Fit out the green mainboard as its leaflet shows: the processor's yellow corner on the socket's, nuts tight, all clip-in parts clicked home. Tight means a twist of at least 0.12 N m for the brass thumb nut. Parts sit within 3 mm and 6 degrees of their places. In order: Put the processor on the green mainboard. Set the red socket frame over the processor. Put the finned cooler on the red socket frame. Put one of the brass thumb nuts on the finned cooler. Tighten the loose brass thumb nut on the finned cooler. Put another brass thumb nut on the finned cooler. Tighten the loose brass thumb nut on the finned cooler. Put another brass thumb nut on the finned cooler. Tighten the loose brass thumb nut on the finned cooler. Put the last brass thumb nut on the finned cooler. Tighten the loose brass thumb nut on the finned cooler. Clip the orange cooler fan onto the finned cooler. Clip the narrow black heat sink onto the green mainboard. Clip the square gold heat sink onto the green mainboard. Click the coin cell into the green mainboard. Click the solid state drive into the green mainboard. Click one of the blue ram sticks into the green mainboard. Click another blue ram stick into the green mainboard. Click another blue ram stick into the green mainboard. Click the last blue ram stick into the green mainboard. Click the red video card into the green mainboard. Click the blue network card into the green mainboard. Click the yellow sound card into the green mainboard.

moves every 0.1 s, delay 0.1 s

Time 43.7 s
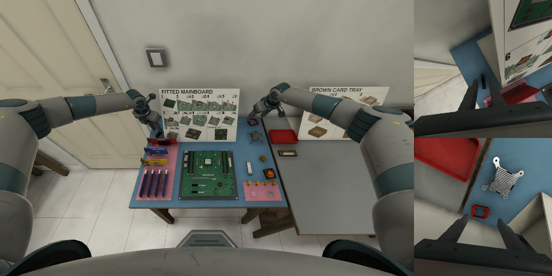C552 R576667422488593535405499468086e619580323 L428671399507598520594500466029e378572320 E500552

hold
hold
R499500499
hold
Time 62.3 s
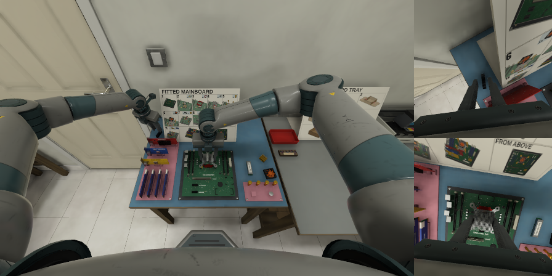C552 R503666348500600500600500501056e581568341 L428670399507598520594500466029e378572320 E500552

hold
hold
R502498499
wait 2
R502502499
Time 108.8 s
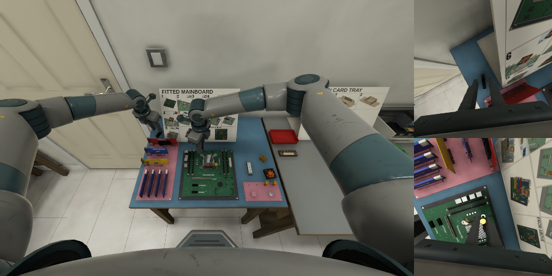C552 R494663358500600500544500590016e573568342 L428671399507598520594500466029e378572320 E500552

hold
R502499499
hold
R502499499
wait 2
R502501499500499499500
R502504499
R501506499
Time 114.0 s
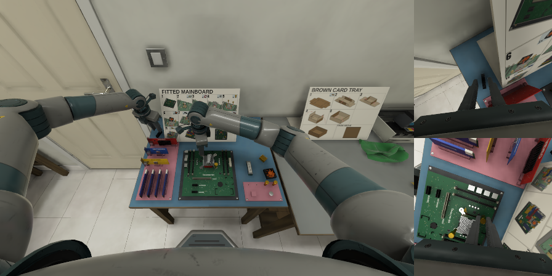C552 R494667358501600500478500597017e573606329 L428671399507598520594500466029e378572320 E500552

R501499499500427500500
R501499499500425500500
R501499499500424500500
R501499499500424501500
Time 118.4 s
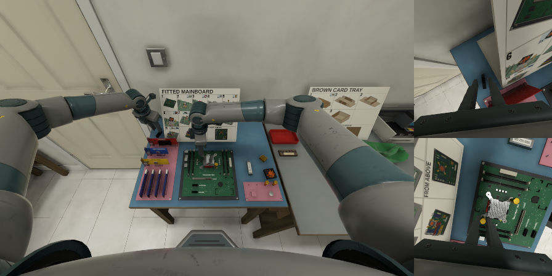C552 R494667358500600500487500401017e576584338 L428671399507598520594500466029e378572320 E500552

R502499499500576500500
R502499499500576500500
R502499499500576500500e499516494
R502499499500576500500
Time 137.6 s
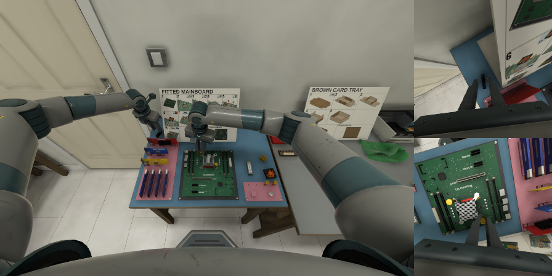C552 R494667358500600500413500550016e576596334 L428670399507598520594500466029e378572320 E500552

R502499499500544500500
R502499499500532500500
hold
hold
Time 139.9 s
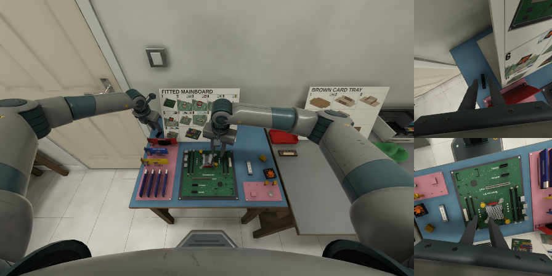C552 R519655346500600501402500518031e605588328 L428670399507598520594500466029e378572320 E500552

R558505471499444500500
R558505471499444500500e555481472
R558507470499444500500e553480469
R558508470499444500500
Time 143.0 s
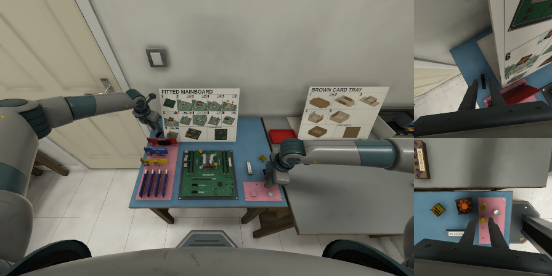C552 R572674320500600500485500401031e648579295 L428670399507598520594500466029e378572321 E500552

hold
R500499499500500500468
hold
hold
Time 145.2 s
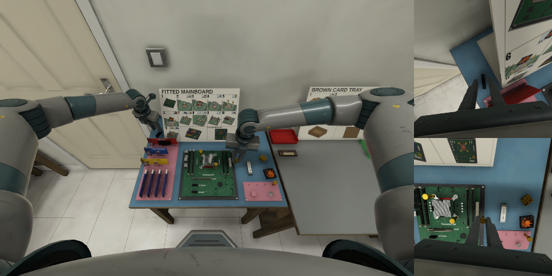C552 R533661344499600499600501504016e613567330 L428670399507598520594500466029e378572320 E500552

R458495526501443500500
R457498527501445500500
R457500527500449500500
R464504523500461500500
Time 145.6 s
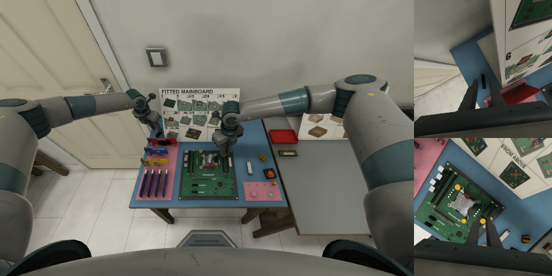C552 R521660352500600499583500556016e602564336 L428670399507598520594500466029e378572320 E500552

R473507517501474501500
R484506510501487501500
hold
hold
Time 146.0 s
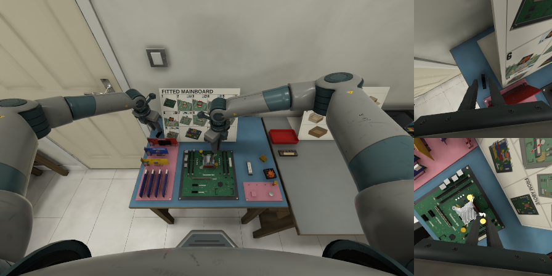C552 R512663358500600499563501578016e590565339 L428670399507598520594500466029e378572320 E500552

hold
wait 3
R502499499
hold
hold
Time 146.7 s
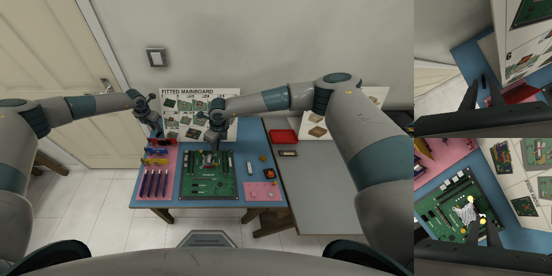C552 R512663358500600500563501578016e590565340 L428670399507598520594500466029e378572320 E500552

R502502499
R502505499
R502507499
R501507499
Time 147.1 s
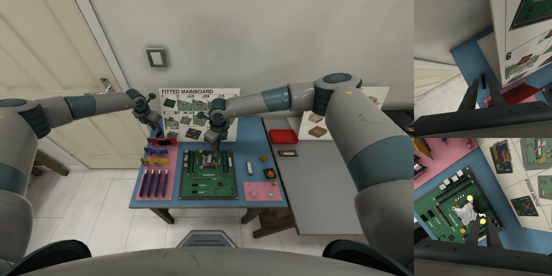C552 R513664358500600500563501578016e590566339 L428670399507598520594500466029e378572320 E500552

R501506499
R501505499
R501503499
hold
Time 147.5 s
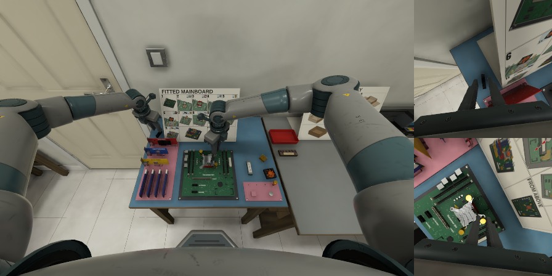C552 R513666358500600500563501578016e590567339 L428670399507598520594500466029e378572320 E500552

hold
R501501499501523500504
R501501499500546499500
R501501499500565500500
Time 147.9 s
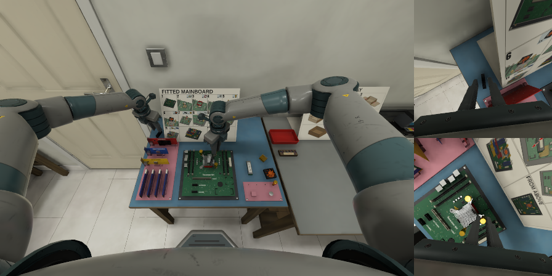C552 R513666358500600500577500564017e590568339 L428670399507598520594500466029e378572320 E500552

R501501499500572500500e500511498
R501500499500574500500
R501500499500575500500
R501500499500575500500
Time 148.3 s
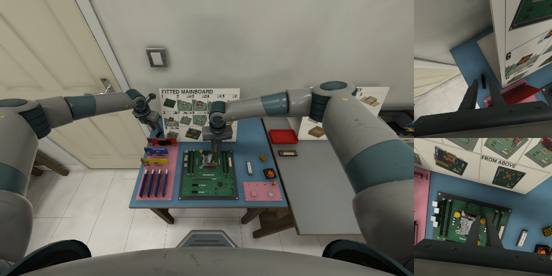C552 R513666358500600500600500499017e591571339 L428670399507598520594500466029e378572320 E500552

R501500499500575500500
R501500499500575500500
R501500499500575500500
R501500499500575500500
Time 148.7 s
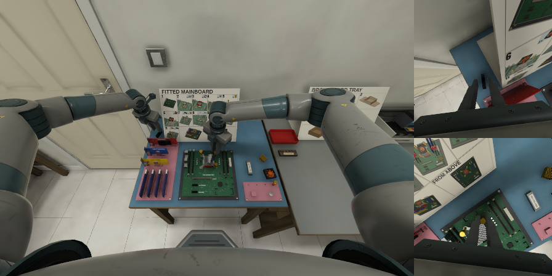C552 R512666358500600500557500418017e592577337 L428671399507598520594500466029e378572320 E500552

R501500499500575500500
R501500499500575500500e500515496
R501500499500574500500
R501500499500574500500
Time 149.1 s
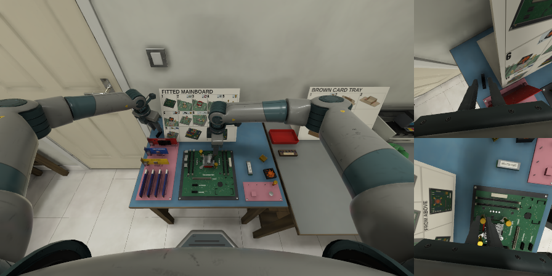C552 R513666358500600500487500401017e593580336 L428670399507598520594500466029e378572320 E500552

R501500499500574500500
R501500499500574500500
R501500499500575500500
R501500499500575500500
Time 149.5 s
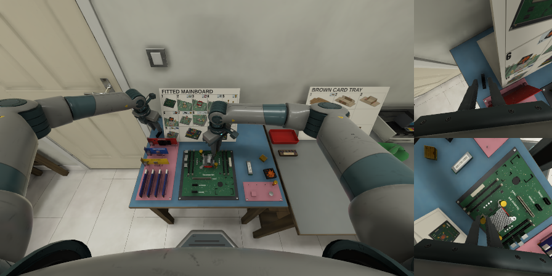C552 R513666358500600500418500443017e593585334 L428670399507598520594500466029e378572320 E500552

R501500499500575500500
R501500499500574500500e498518493
R501500499500574500500
R501500499500574500500
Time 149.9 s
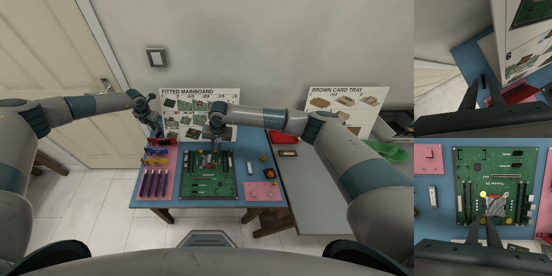C552 R513666358500600500403500524017e593592332 L428670399507598520594500466029e378572320 E500552

R501500499500574500500
R501500499500574500500
R501500499500571500500
R501500499500551500500
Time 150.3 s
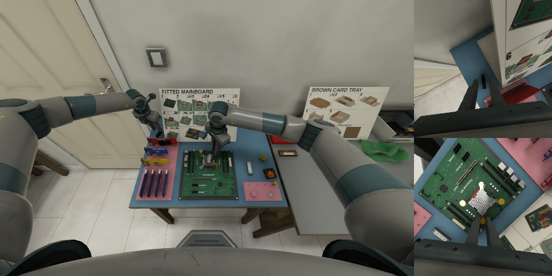C552 R513666358500600500452500588017e593598329 L428671399507598520594500466029e378572320 E500552

R501500499500529500500
hold
hold
hold
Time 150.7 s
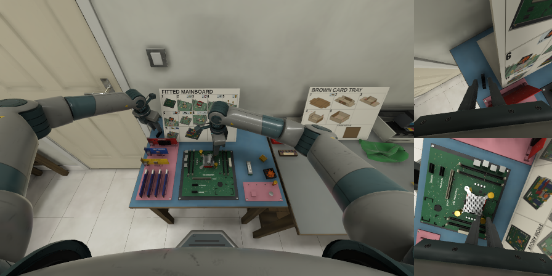C552 R513666358500600500486500599017e592603327 L428670399507598520594500466029e378572320 E500552

hold
R501500499500476500510
R501500499500452500508
R501500499500433500500e503477511
R501499499500426500500
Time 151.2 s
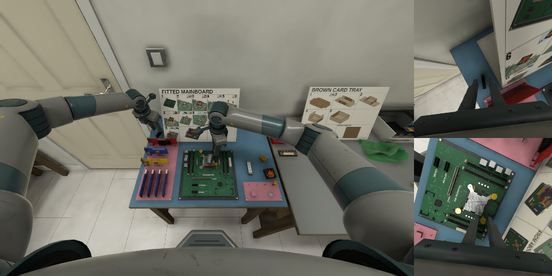C552 R513667358500600500466500594025e592601327 L428671399507598520594500466029e378572320 E500552

R501498499500424500500
R501498499500424500500
R501498499500424501500
R501499499500424501500
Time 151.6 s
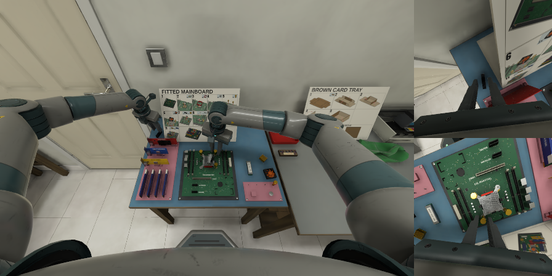C552 R513667358501600500404501527025e593592332 L428670399507598520594500466029e378572320 E500552

R501499499500424500500
R500499499500424500500
R500499499500424500500
R500499499500424500500
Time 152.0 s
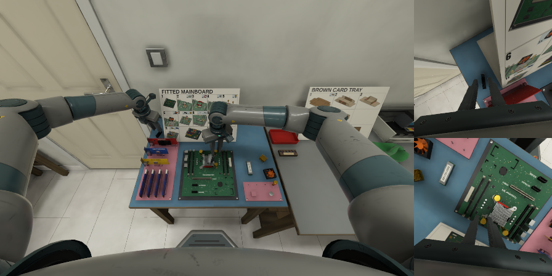C552 R513667358500600500411500454025e593587333 L428670399507598520594500466029e378572320 E500552

R501499499500424500500
R501499499500424500500e497481507
R501499499499424500500
R501498499499424500500
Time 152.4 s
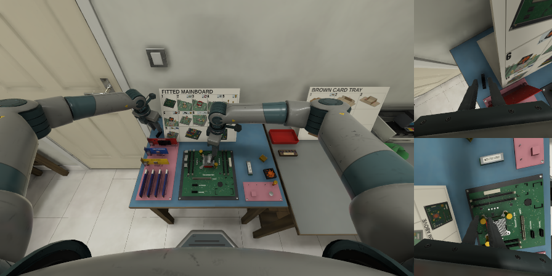C552 R513667358500600501477501403025e593582335 L428670399507598520594500466029e378572320 E500552

R501499499499424500500
R501499499500424500500
R501499499500424500500
R501499499500424500500
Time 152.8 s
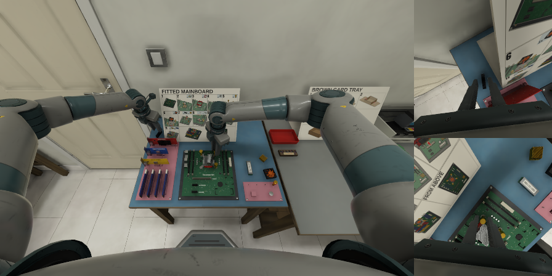C552 R513666358500600500559500419025e592576337 L428670399507598520594500466029e378572320 E500552

R501499499500424500500
R500499499500424500500
R501499499500424500500
R501499499500424500500
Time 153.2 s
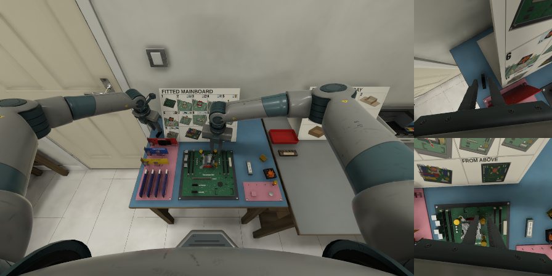C552 R513666358500600500600500503025e591571338 L428670399507598520594500466029e378572320 E500552

R501499499500424500500e494486504
R501499499500427500500
R500499499500447500500
hold
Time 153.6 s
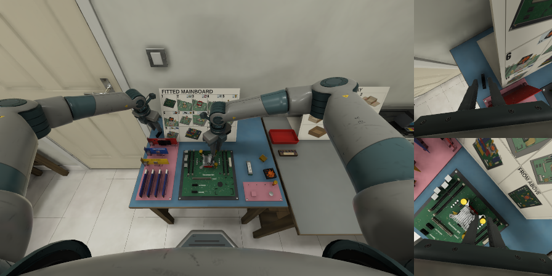C552 R513667358500600500571500570025e590568339 L428670399507598520594500466029e378572320 E500552

hold
R501499499500497500500
hold
hold
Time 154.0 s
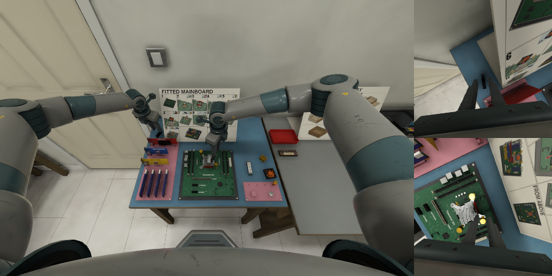C552 R513667358500600500551500586025e589566340 L428670399507598520594500466029e378572320 E500552

hold
R501499499500524500487
R501499499500548500500
R501499499500567500500
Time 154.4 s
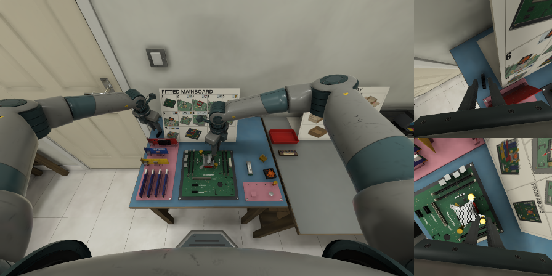C552 R513666358500600500568500574017e590567339 L428670399507598520594500466029e378572320 E500552

R501499499500574500500
R501499499500576500500
R501499499500576500493
R501499499500576500504e502512497
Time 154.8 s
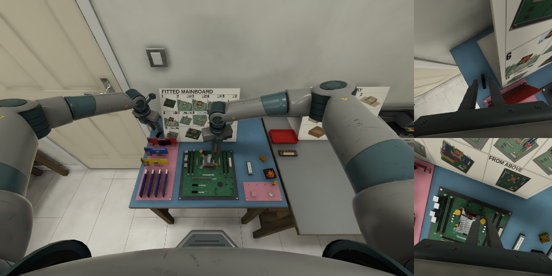C552 R513666358500600500600500509017e591570339 L428670399507598520594500466029e378572320 E500552

R501499499500576500500
R501499499500576500500
R501499499500576500500
R501499499500576500500
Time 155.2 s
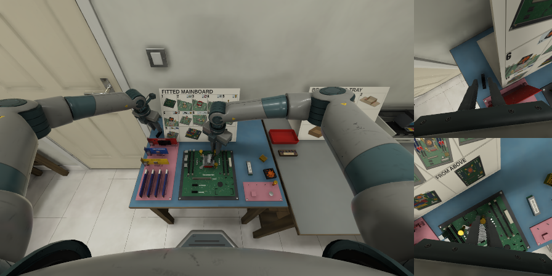C552 R513666358500600500564500424017e592576337 L428670399507598520594500466029e378572320 E500552

R501499499500576500500
R501499499500576500500
R501499499500576500500
R501499499500576500500e502514495
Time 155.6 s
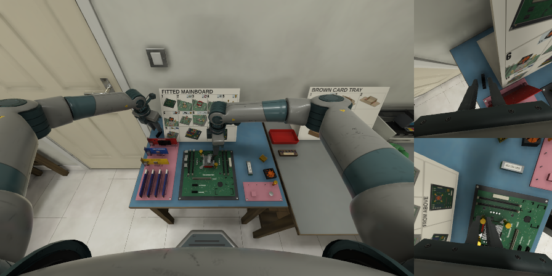C552 R513667358500600500484500401017e593581335 L428670399507598520594500466029e378572320 E500552

R501499499501576500500
R501499499501577500500
R501499499500577500500
R501499499500576500500
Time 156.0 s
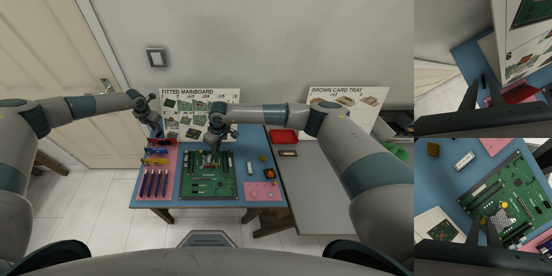C552 R513667358500600500421500439017e593585334 L428671399507598520594500466029e378572320 E500552

R501499499500576500500
R501499499500576500500
R501499499500576500500
R501499499500576500500e497518493
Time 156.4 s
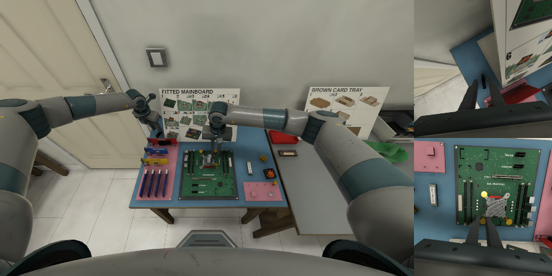C552 R513667358500600500402500521017e593591332 L428671399507598520594500466029e378572320 E500552

R501499499500576500500
R501499499500576500500
R501499499500572500500
R501499499500553500500
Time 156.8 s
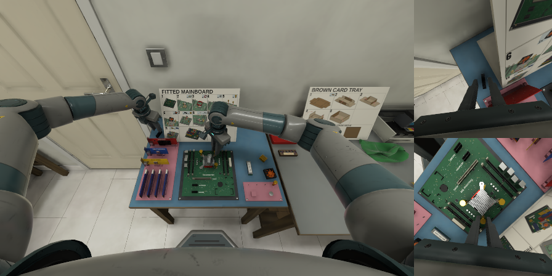C552 R513667358500600500461500592017e593600328 L428671399507598520594500466029e378572320 E500552

hold
hold
hold
hold
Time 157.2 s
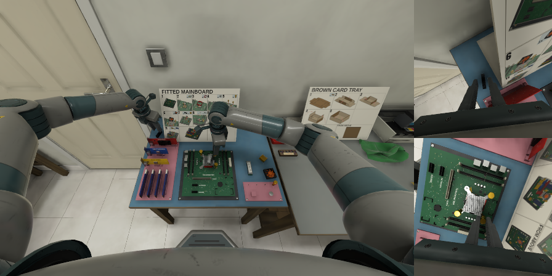C552 R513667358500600500485500599017e592602327 L428671399507598520594500466029e378572320 E500552

hold
R501499499500476500510
R501499499500452500508
R501499499500433500500
R501498499500427500500
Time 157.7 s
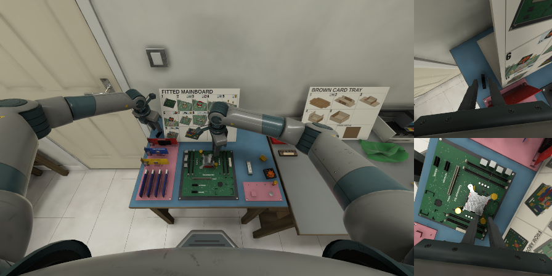C552 R512667358500600500456500590025e593599329 L428671399507598520594500466029e378572320 E500552

R501499499500425500500
R501499499500424500500e501477510
R501499499500424500500
R501498499500424500500
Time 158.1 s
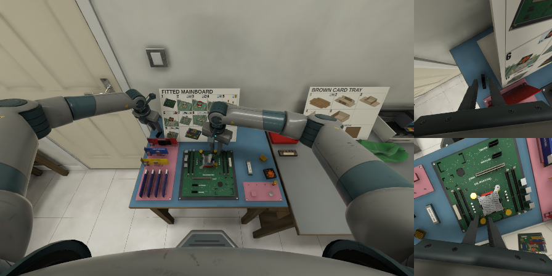C552 R513667358500600500407500537025e593593331 L428671399507598520594500466029e378572320 E500552

R501498499500424500500
R501498499500424501500
R500499499500424501500
R501499499499424500500
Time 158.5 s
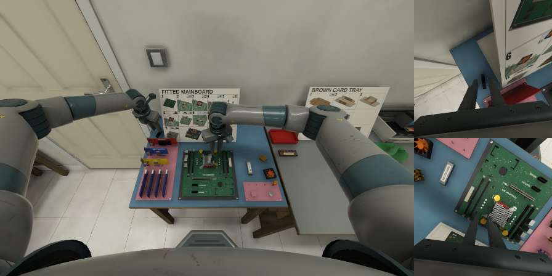C552 R513666358500600500417500444025e593585334 L428671399507598520594500466029e378572320 E500552

R500499499500424500500
R501499499500424500500
R501499499500424500500
R501499499500424500500e496482506
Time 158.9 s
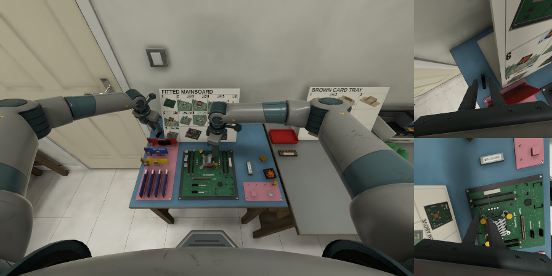C552 R513667358500600500488500401025e593580336 L428671399507598520594500466029e378572320 E500552

R501499499500424500500
R501499499500424500500
R501499499499424500500
R501499499500424500500
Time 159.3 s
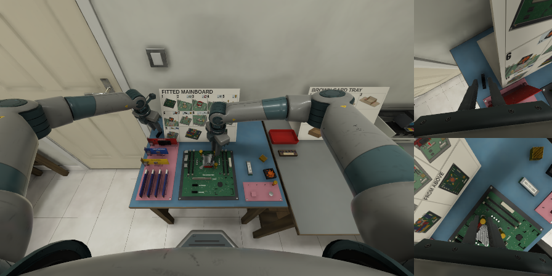C552 R513667358500600500567500426025e592575337 L428671399507598520594500466029e378572320 E500552

R501499499500424500500
R500499499500424500500
R501499499500424500500
R500499499500424500500
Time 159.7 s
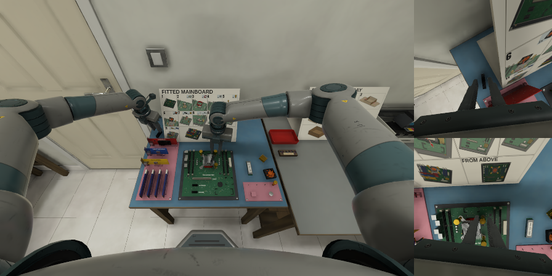C552 R513667358500600500600500492025e591572338 L428671399507598520594500466029e378572320 E500552

R501499499500424500500
R500499498500427500500
R501499499500447500500
hold
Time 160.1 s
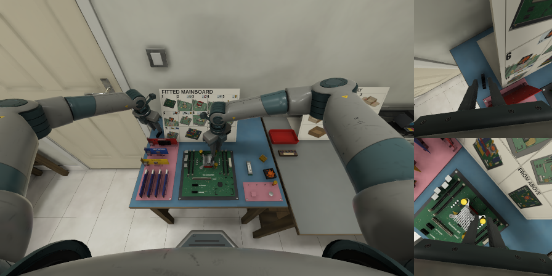C552 R513667358500600500571500570025e590568339 L428671399507598520594500466029e378572320 E500552

R501499499500489500500
hold
hold
hold
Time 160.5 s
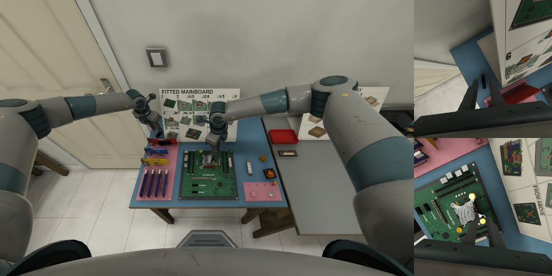C552 R513667358500600500551500586025e590567339 L428671399507598520594500466029e378572320 E500552

R501499499500524500487e500501500
R501499499500548500500
R501499499500567500500
R501499499500574500500
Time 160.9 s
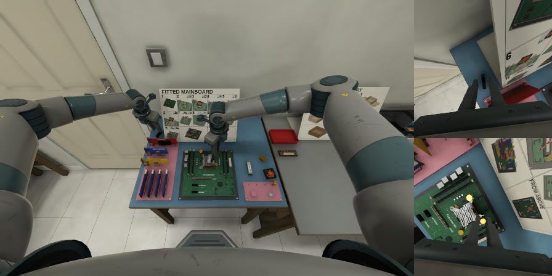C552 R513666358500600500574500567017e590568339 L428670399507598520594500466029e378572320 E500552

R501499499500576500493
R501499499500576500504
R501499499500576500500
R501499499500576500500
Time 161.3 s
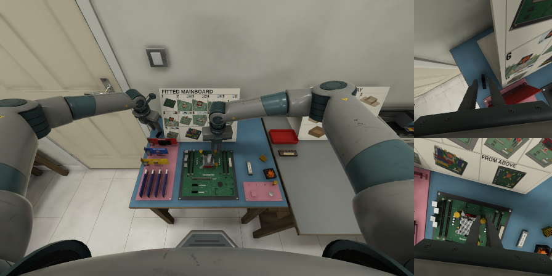C552 R513666358500600500599500488016e591572338 L428670399507598520594500466029e378572320 E500552

R501499499500576500500e501512497
R501499499500576500500
R501499499500576500500
R501499499500577500500
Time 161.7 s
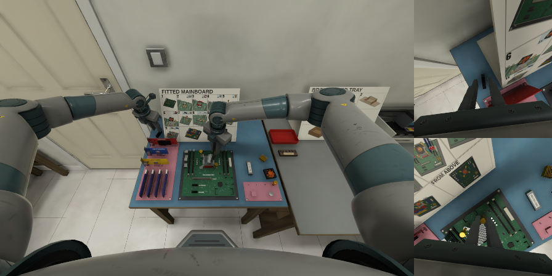C552 R513667358500600500565500424016e592575337 L428670399507598520594500466029e378572320 E500552

R501499499500577500500
R502499499500576500500
R502499499500576500500
R502499499500576500500
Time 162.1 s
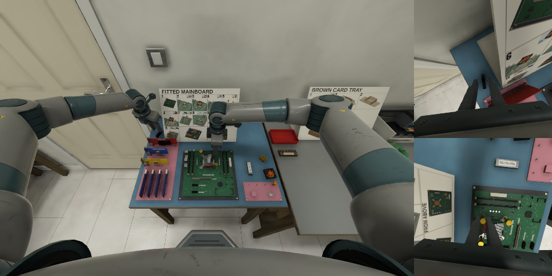C552 R513667358500600500484500401016e593581336 L428671399507598520594500466029e378572320 E500552

R501499499500576500500e500515495
R501499499500576500500
R501499499500576500500
R501499499500577500500
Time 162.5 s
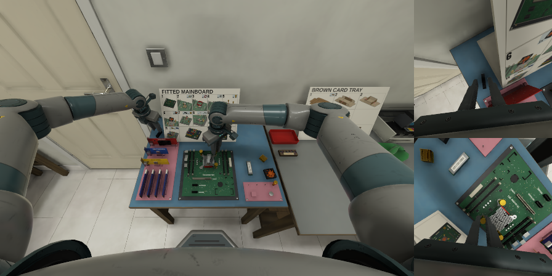C552 R513667358500600500410500457016e593587333 L428671399507598520594500466029e378572320 E500552

R501499499500577500500
R501499499500576500500
R501499499500576500500
R501498499500576500500
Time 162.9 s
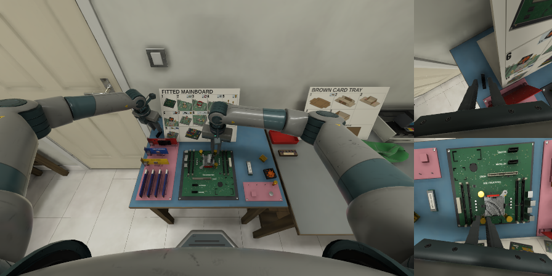C552 R513667358500600500405500531016e593592331 L428671399507598520594500466029e378572320 E500552

R501498499500576500500e496519492
R501498499500572500500
R501498499500552500500
R501498499500529500500
